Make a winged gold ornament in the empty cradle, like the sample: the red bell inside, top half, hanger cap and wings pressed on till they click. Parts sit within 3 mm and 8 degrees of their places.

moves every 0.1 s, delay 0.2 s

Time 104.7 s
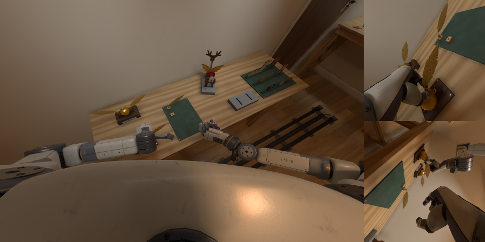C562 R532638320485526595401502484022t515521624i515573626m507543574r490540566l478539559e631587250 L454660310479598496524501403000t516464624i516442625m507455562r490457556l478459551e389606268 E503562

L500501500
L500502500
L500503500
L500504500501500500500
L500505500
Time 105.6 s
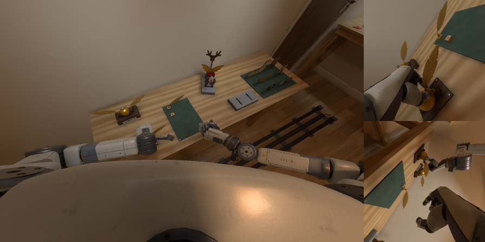C562 R532638320486526595401502484022t515521624i515573626m507543574r490540566l478539559e631587250 L454662310479598497524502403000t516464624i516442625m507455562r490457556l478459551e389606268 E503562

L500505500
L500505500
L500505500
L500504500
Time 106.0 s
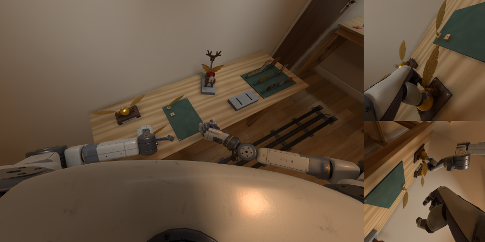C562 R532638320486526595401502484022t515521624i515573626m507543574r490540566l478539559e631587250 L454665310479598497524502403000t516464624i516442625m507455562r490457556l478459551e389607267 E503562

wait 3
Lt501494498i501506498
Lt500501500i500501500
Lt500502500i500498500
Lt500504500i499496500
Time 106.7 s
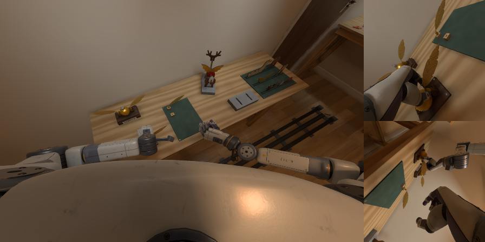C562 R532638320486526595401502484022t515521624i515573626m507543574r490540566l478539559e631587250 L454666310479598497524502403001t515465624i516442625m507455562r490457556l478459551e390607267 E503562

Lt500508500i499491500m500500502r500501502l500501502
Lt500508500i499491500m500501507r500503503l501503503
Li500494500m500501505r500502506l500502505
Lt500502500i500498500m500502505r500501504
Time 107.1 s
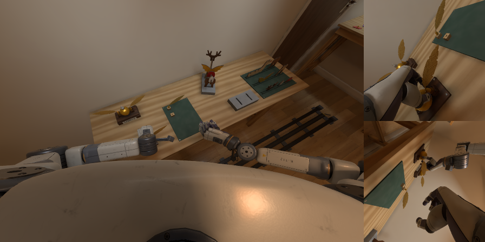C562 R532638320486526595401502484022t515521624i515573626m507543574r490540566l478539559e631587250 L454666310479598497524502403010t515471624i515436625m507455563r490458557l478459552e390607267 E503562

Lm500502504l500500502
Lr500499504l501500502
L500497500m500500502
L500491500m500499502l501500502
